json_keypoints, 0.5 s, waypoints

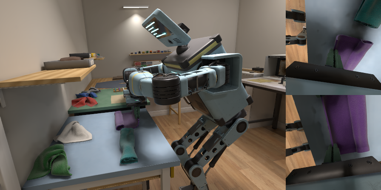R 447 -78 812, 0 22 -98, 100 0 0, 3. L 447 75 811, 0 -10 -99, 100 0 0, 3. Base. Camera 566 949 1162, -17 -95 -25, -98 19 -5
{"right": {"points": [447.0, -104.1, 928.7, 436.0, -77.9, 811.6, 458.8, -77.9, 811.6]}, "left": {"points": [447.6, 87.4, 930.6, 458.6, 75.0, 811.2, 436.1, 75.0, 811.3]}, "base": [0.0, 0.0, 0.000]}

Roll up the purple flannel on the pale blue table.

{"right": {"points": [483.4, -104.4, 960.0, 466.4, -78.2, 843.4, 491.2, -78.2, 842.4]}, "left": {"points": [483.6, 87.4, 962.3, 488.3, 74.9, 842.6, 468.4, 74.9, 843.5]}, "base": [0.0, -0.1, 0.000]}
